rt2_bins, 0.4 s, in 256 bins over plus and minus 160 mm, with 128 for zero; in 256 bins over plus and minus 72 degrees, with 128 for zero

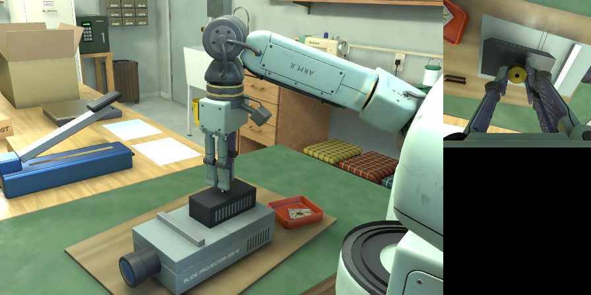R 603 -178 160, 0 0 -100, -15 99 0, 25. Base. Camera 173 327 471, 61 -71 -36, -75 -66 2

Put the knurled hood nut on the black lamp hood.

0 128 128 124 128 128 128 218 128 128 128
